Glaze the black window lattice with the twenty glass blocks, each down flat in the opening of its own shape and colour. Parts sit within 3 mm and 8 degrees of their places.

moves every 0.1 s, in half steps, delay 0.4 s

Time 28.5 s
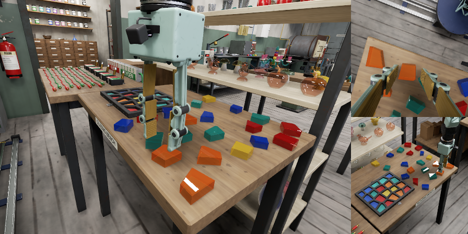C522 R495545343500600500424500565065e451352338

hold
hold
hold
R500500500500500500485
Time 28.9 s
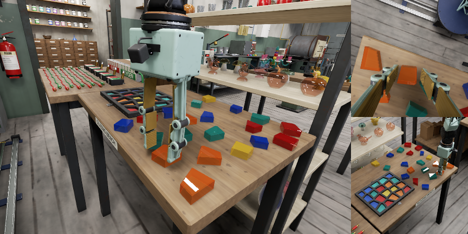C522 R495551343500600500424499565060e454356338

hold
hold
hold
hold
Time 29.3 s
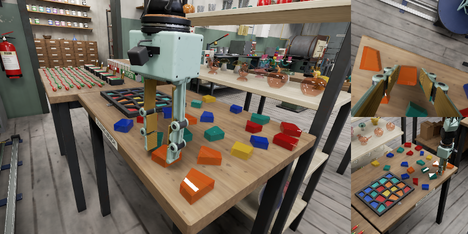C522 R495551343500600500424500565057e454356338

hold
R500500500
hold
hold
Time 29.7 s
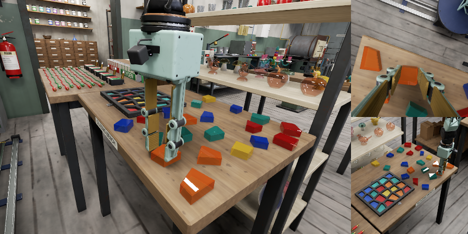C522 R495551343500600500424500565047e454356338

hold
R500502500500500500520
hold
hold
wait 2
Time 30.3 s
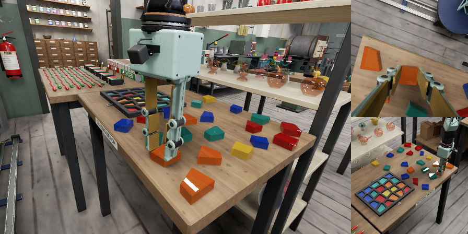C522 R495550343500600500424500565045e454355338

R500488500
R500470500
R498454499
R500446500
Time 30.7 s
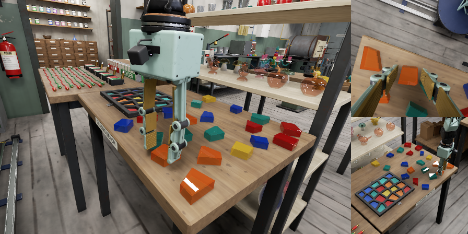C522 R495551343500600500424500565065e454356338

R500460500
hold
hold
hold
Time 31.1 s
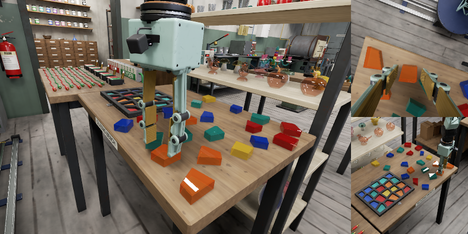C522 R495542343500600500424500565065e448349338

R499502502
R499504502
R498508501
R498510501
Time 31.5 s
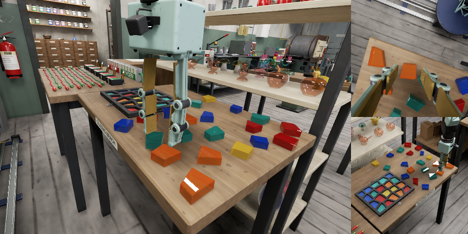C522 R495540343500600500424500565065e447348337

R499512502
R499510502
hold
hold
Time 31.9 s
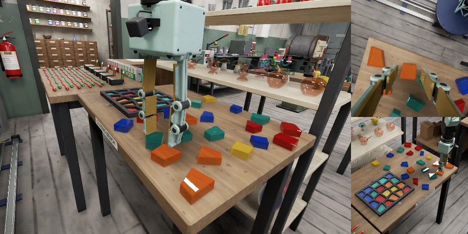C522 R495541344500600500424500565065e448349338

hold
R500516500
R500532500
R500538500
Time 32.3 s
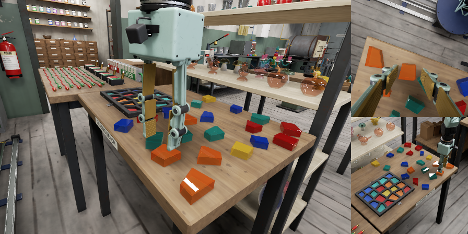C522 R495543344500600500424500565065e448350338

R500530500501500498495
R500518500
R498512499
hold
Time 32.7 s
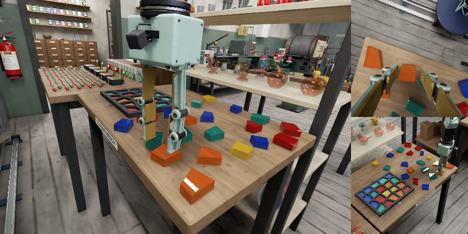C522 R495548344499600500424499565065e452354338

hold
hold
R500500500500500500485
hold
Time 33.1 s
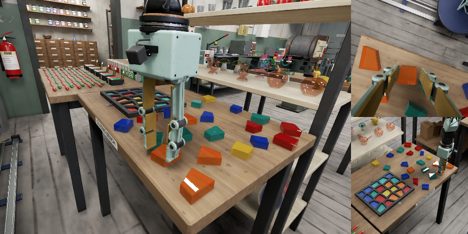C522 R495551344500600501424500565060e454356339

hold
hold
hold
hold
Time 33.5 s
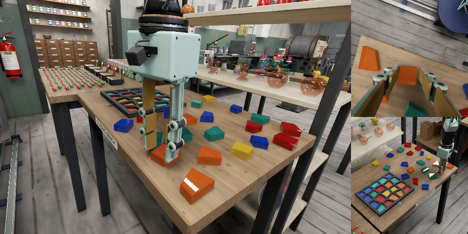C522 R495551344501600501424500565050e454355339

R500504500499500502518
hold
hold
hold
R500488500
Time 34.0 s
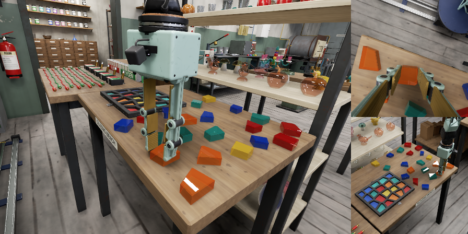C522 R495551344500600501424500565049e454355339

R500470500
R500454500
R500446500
R500456500
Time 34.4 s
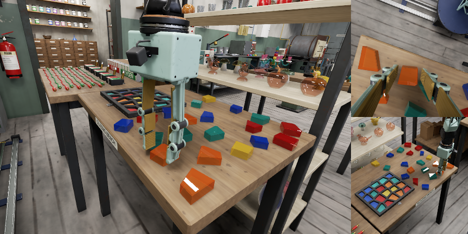C522 R495550344500600500424500565065e454355339

hold
hold
hold
hold
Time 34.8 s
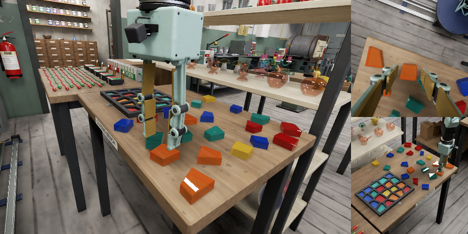C522 R494540344500600501424500565065e447348338

R500502500
R500504500
R498508501
R497510503
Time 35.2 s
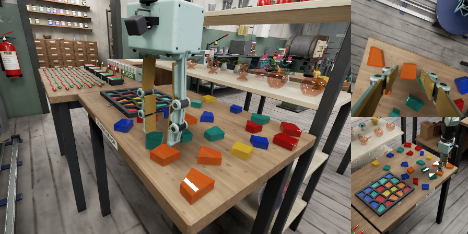C522 R495540344500600500424500565065e446348338

R498512501500498500500
R500510500
hold
hold
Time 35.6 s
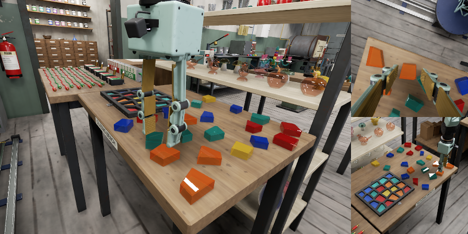C522 R494541344500600500424500565065e447349338

hold
R500516500
R498532501
R499538502
R500530500501500498495
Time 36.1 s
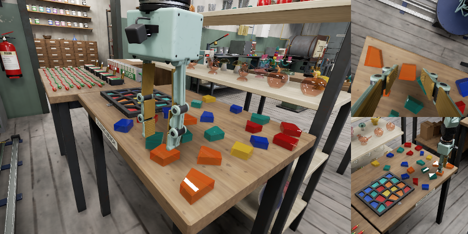C522 R494543344500600500424500564065e448350338

R500518500
R500510500
R500504500
hold
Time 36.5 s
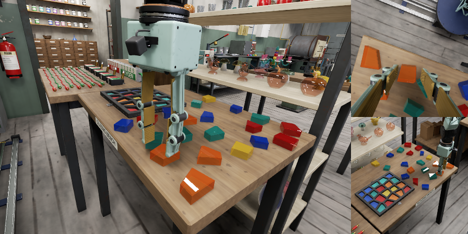C522 R494549344500600500424499564065e453355339

hold
R500500500500500500485
R500502500
hold
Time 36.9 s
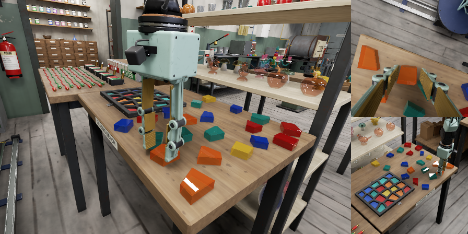C522 R494551344500600501424500564060e454355339

hold
hold
R500502500498500501496
hold
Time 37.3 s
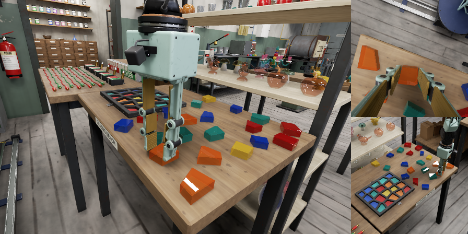C522 R494551344501600501424500564049e454355339

R500504500500500500500
hold
hold
hold
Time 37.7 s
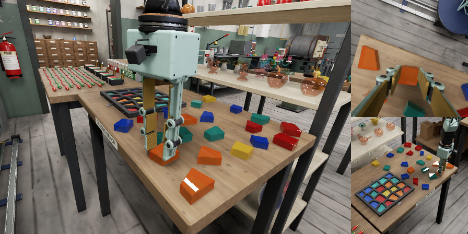C522 R494550344500600500424500565047e454355339

R500500500
hold
hold
hold
R500500500
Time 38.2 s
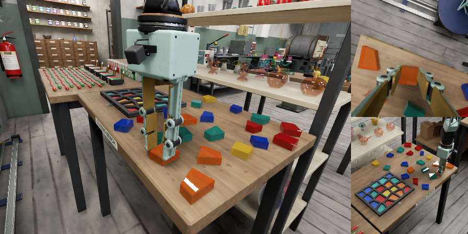C522 R494550344500600501424500564046e453355339

hold
hold
hold
hold
R500500500500500500520
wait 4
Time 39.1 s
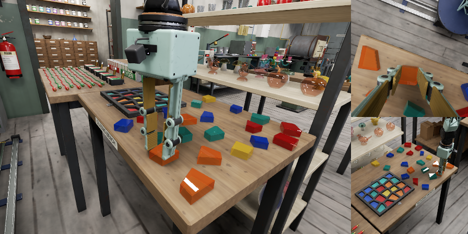C522 R494550344500600500424500565045e453355339

hold
R500492500
R500476500
R500458500
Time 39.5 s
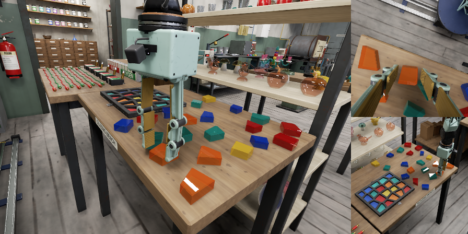C522 R494550344500600500424500565065e453355339

R500448500
R500458500
R502478501
hold
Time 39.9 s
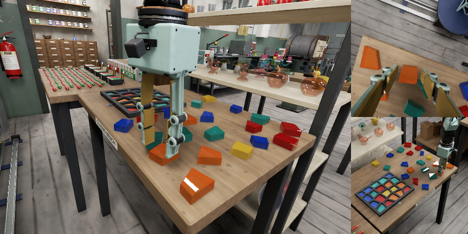C522 R494544344501600500424500565065e450351339

R500502500
hold
R500502500500500500497
R500504500
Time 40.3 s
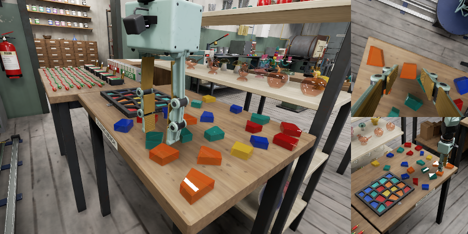C522 R494540344500600500424500565065e446347338

R498508501
R497510503
R497510503
R498510501
hold
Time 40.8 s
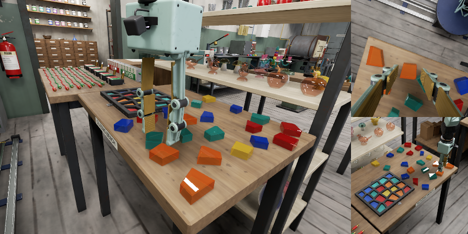C522 R494540344500600500424500565062e447348338

R500502500
hold
hold
R500516500
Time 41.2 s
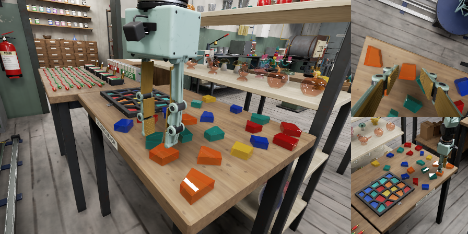C522 R493543345500600500424500565062e448349339

R500532500
R502538501
R500530500
R500520500
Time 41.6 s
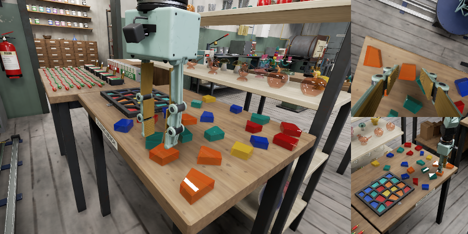C522 R493545345500600500424500565062e449350339

R500512500
hold
hold
hold
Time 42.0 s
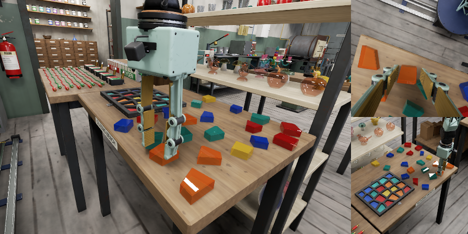C522 R494550345500600500424500565062e453355340

R500500500500500500483
R500502500
hold
hold
hold
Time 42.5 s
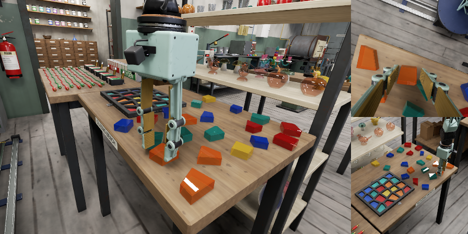C522 R494551345500600500424500565062e454355340

hold
hold
hold
R500500500
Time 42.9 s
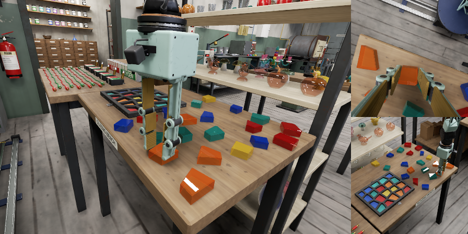C522 R494551345500600500424500564047e453355339

hold
hold
hold
R500502500500500500517
hold
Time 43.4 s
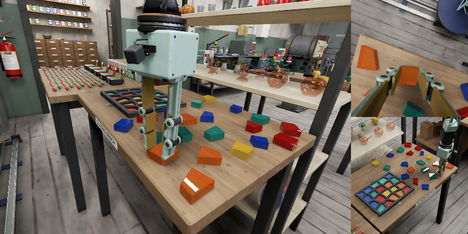C522 R494550345500600500424500564045e453355339

hold
hold
hold
R500488500
R500470500
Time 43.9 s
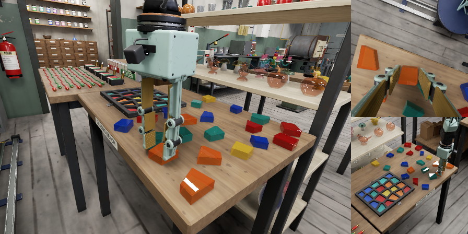C522 R494551345500600500424500564062e453355339

R500454500
R500446500
R500460500
R500482500
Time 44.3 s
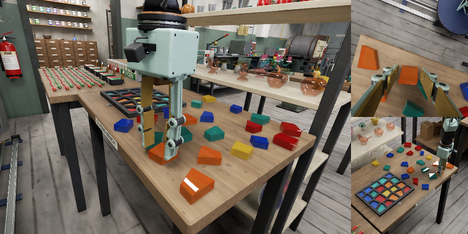C522 R493548345500600500424500565062e451353339

hold
hold
R500502500500498500500
R500506500500496500500
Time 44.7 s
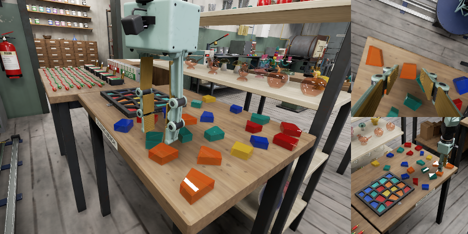C522 R494540345500600500424500565062e446347338

R499510502500494500500
R499510502500492500500
R499510502500492500500
R500508500
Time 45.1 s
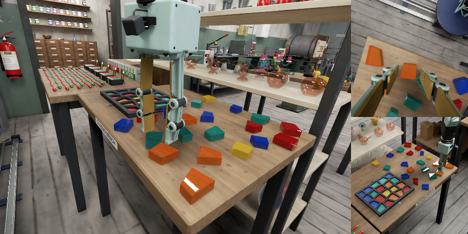C522 R493540345500600500422500563062e446348339

R500506500500498500500
hold
hold
R500516500
